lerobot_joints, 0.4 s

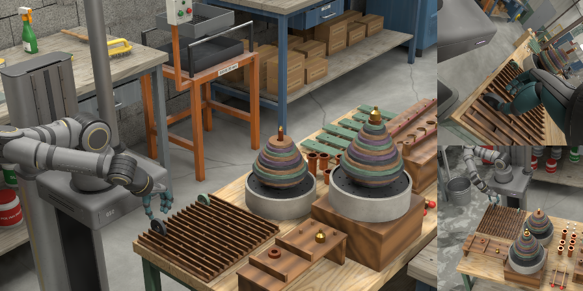R joints 97 75 91 135 -45 60 -65, 316 12 86, 0 0 -100, 0 100 0, 30, tips 13 18 104, 18 61 105, 4 61 105. Torso joints 579. Base. Camera 1501 -949 1089, -62 63 -47, 73 68 -4
{"j1.pos": 96.7, "j2.pos": 75.1, "j3.pos": 91.2, "j4.pos": 134.7, "j5.pos": -44.8, "j6.pos": 60.5, "j7.pos": -64.6, "grip.pos": 38, "thumb_x.pos": 12.6, "thumb_y.pos": 17.7, "thumb_z.pos": 104.5, "index_x.pos": 17.7, "index_y.pos": 61.0, "index_z.pos": 105.4, "middle_x.pos": 3.6, "middle_y.pos": 60.5, "middle_z.pos": 105.0, "t1.pos": 579.1, "forward.pos": 0.0, "left.pos": 0.0, "turn_left.pos": 0.0}

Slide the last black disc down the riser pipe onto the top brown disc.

{"j1.pos": 95.6, "j2.pos": 75.8, "j3.pos": 86.0, "j4.pos": 134.9, "j5.pos": -48.0, "j6.pos": 57.5, "j7.pos": -66.0, "grip.pos": 22, "thumb_x.pos": 12.7, "thumb_y.pos": 24.9, "thumb_z.pos": 104.5, "index_x.pos": 17.7, "index_y.pos": 53.6, "index_z.pos": 105.4, "middle_x.pos": 3.6, "middle_y.pos": 53.7, "middle_z.pos": 105.0, "t1.pos": 579.1, "forward.pos": 0.1, "left.pos": -0.1, "turn_left.pos": 0.0}
